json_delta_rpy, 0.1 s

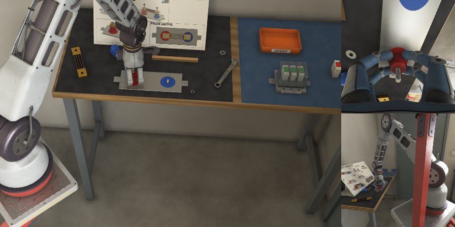R 757 147 867, -1 0 -100, -48 -88 1, 16, tips 19 -17 130, 18 15 131, -18 15 130, -18 -16 130. Base. Camera 115 -784 2095, 41 46 -78, 77 -63 3

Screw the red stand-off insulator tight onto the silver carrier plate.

{"arm": {"grip": 0.01}}
